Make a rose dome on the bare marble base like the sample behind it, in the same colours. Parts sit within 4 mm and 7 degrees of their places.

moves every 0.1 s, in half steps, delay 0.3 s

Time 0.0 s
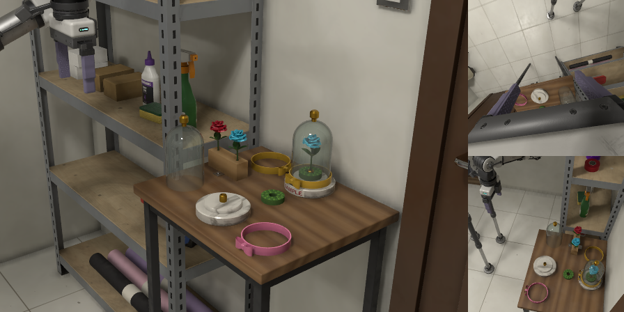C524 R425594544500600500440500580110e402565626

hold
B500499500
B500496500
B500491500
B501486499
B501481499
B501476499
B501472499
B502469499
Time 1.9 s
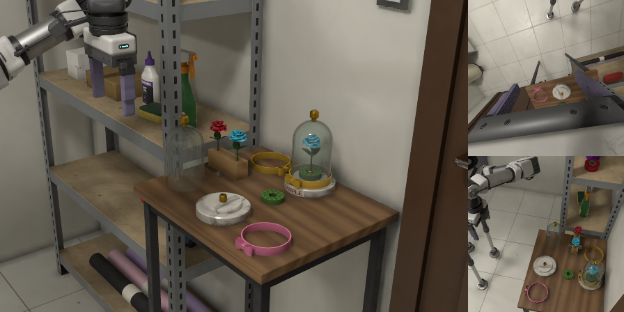C524 R450594511500600500441500581110e428565593

B502457498
B502458498
B502461499
B502463499
B502467499
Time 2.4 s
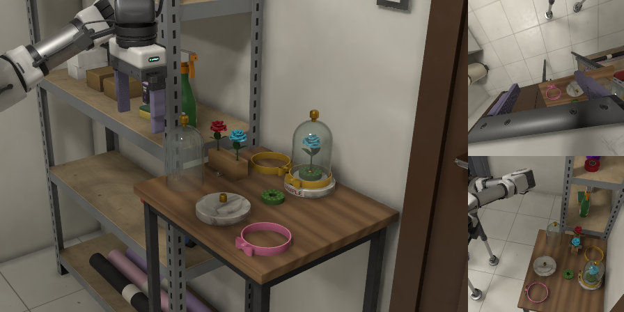C524 R465594492500600500442500581110e443565574

B501470499
B501474499
B501478499
B501483499
B500487500
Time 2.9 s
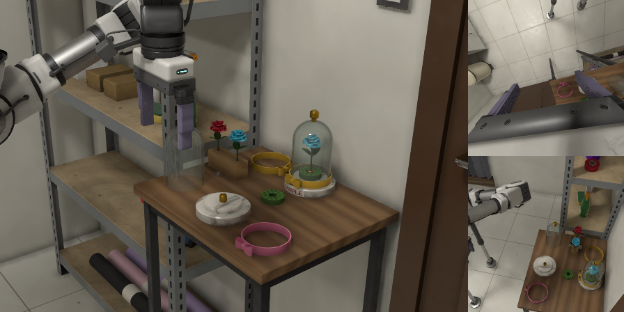C524 R476594477500600500442500581110e455565559

B500491500
hold
hold
hold
hold
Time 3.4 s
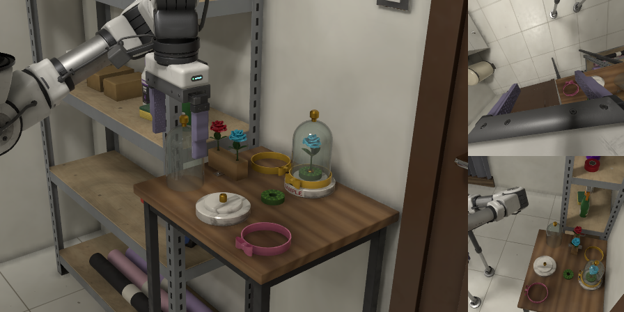C524 R481594470500600500442500581110e460565552

hold
R505508512
R511518529500500500464
R523532553e464504545
R531544573e452508558
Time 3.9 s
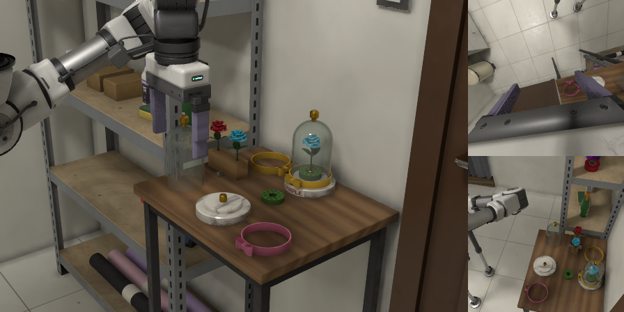C524 R481594470500600500442500581110e460565552

R534552586e450522562
R537556592e445518559
R540558592e447520555
R537556592
R534552586500492500500
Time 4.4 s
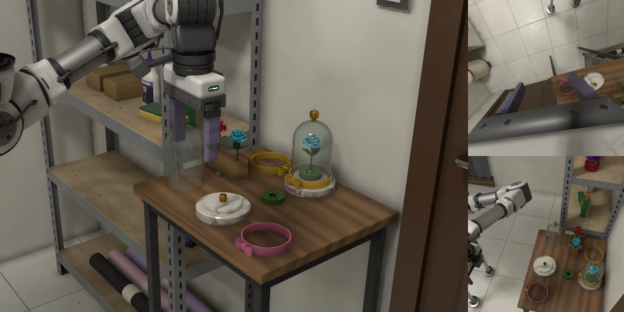C524 R487603484500600500442500582080e452569563

R533550581502484499500
R536550582502472499500
R537554586500462500500
R538556590500456500500
R537556592502454499500
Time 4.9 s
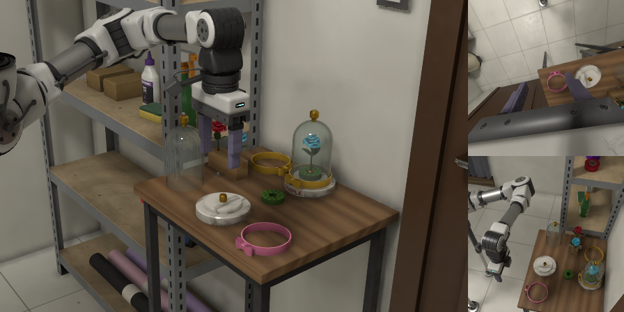C524 R497617507500600500438500578074e441577575

R537556592502454499500
R537554589502458499500
R535552583500468500500
R534550579500480500500
R533552581500490497500
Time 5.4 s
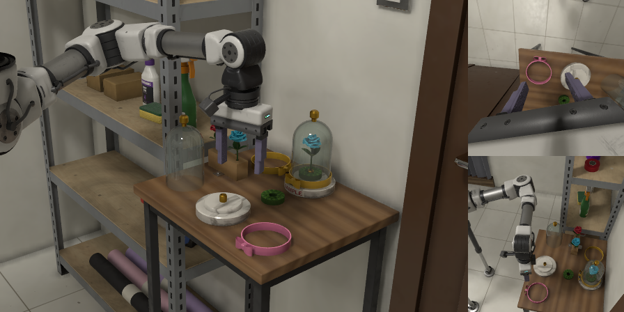C524 R507633533500600500411500546074e432586582

R536556587
R535558590
R537558589
R535554583
R530550571
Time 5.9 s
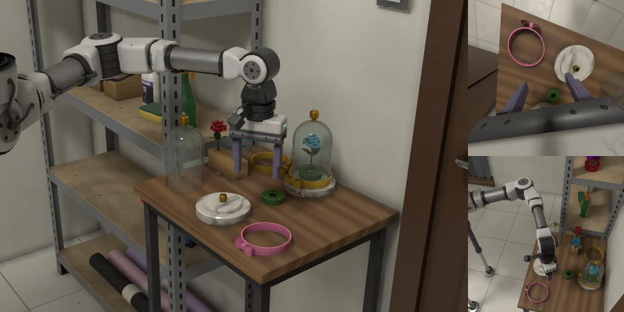C524 R515646553501600500406501534074e430592583

R521536550
R514524530
R507510512
hold
hold
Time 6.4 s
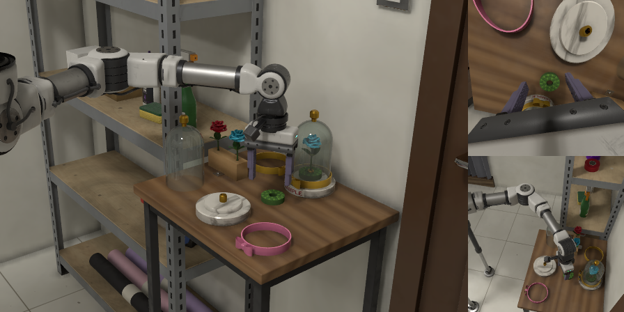C524 R523659572501600500406501534074e433598583

hold
R500500500
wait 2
R503514516501500502500
R506528529
R506544532
R505550522
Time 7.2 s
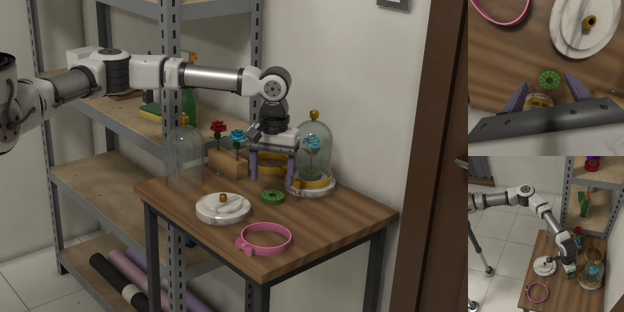C524 R524661574501600500406501534074e434599582

R502542512
R501532504
R501522502
R500518500500500500474
R500510500
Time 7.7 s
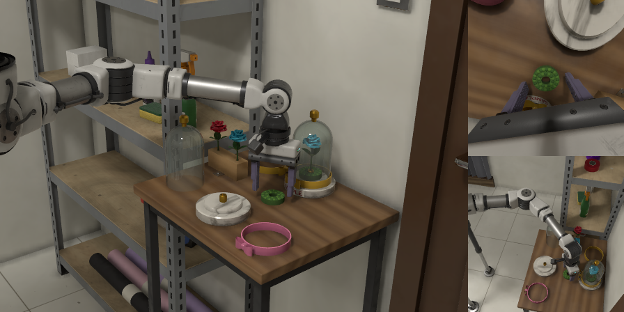C524 R525671580500600500406500534074e435604581

hold
hold
hold
hold
R500498500
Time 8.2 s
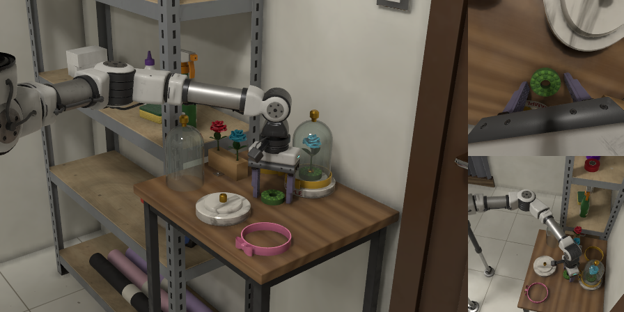C524 R525674580500600501406500534063e435606581

R500486497500500500492
R501470494500498500500
R499456486500486500500
R494446474500472500500
R479438463500454500500
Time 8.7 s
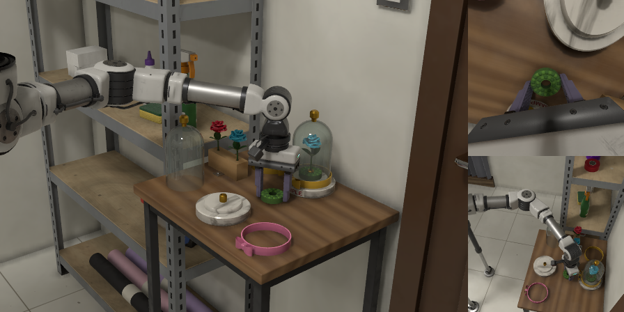C524 R525673580500600501406500534055e435605581

R459436453500442500500e467476517
R441448453500440500500e448482522
R429468458498442501500e441484523
R429486468498450501500e444488520
R434496477498462501500e447500518
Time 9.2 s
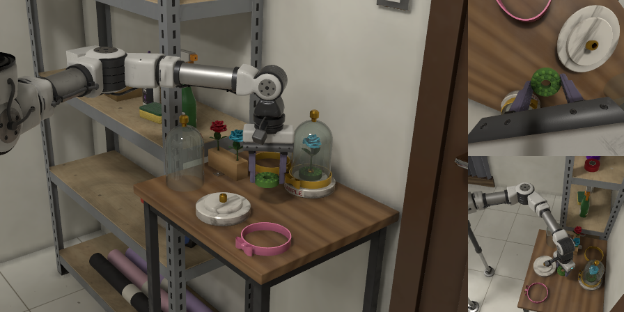C524 R519658571501600501400501499055e431598583

R436504483498478501500e446502516
R436514485498490501500
R451516491
R469512494
R485508497
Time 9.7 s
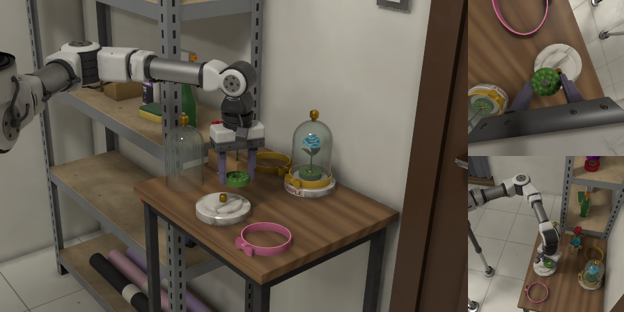C524 R502656564500600501406501466055e417596588

hold
hold
R500500500
hold
R500500500500500500507
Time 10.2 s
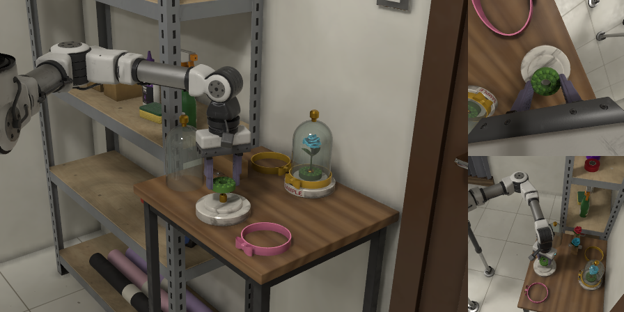C524 R496658563500600501406500466051e410597590

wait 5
R501514502
R501528502
R500534500
R500530500
R500526500
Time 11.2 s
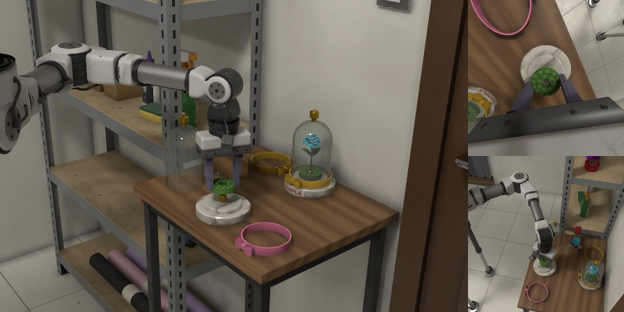C524 R496660563500600501406500466051e410598590

R500520500
R500512500
hold
hold
R500502500500500500515
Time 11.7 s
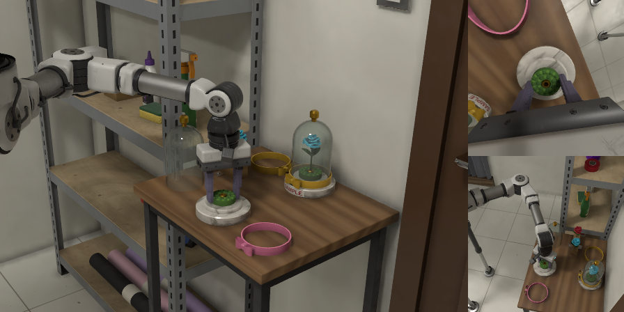C524 R496666563500600501406500466051e411601590

hold
hold
hold
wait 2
R500492500
R500478500
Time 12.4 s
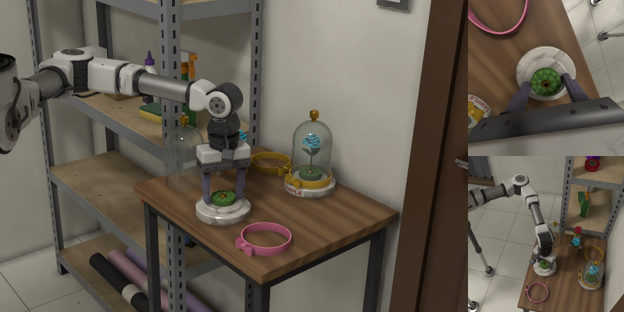C524 R496667563500600501406500466066e411602590

R502464506
R507456518
R515448540500500500540
R522442565500500500540
R531438581500502500540
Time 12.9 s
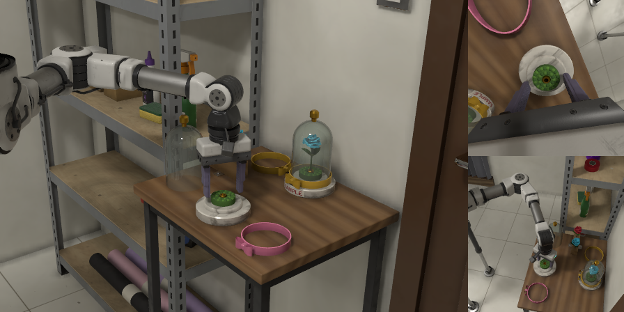C524 R497660564500600501406500466066e411598590

R533442587503506500540
R537446589506514501500
R538452593508524501500
R541456596510530502500
R543464599511530501500
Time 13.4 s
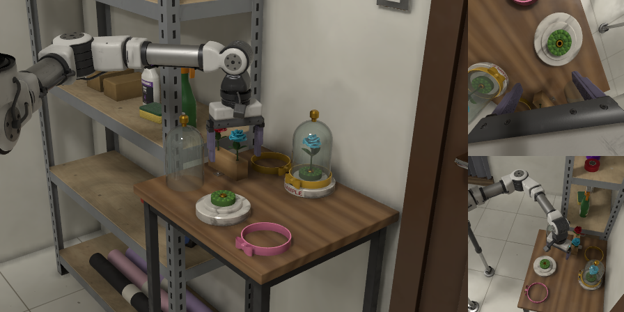C524 R503647582500600501405500469105e413592589

R546472600511530501500
R547482601513530500500
R549498597513528500500
R548520590510524500500
R546548574507516499500
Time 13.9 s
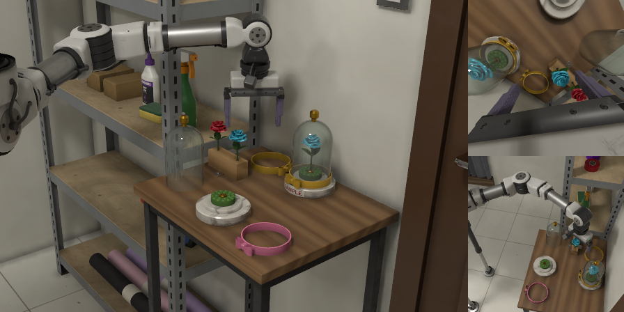C524 R514637607499600509400500494110e424586585

R537576558
R528594537
R515596519
R506580508
R503554503
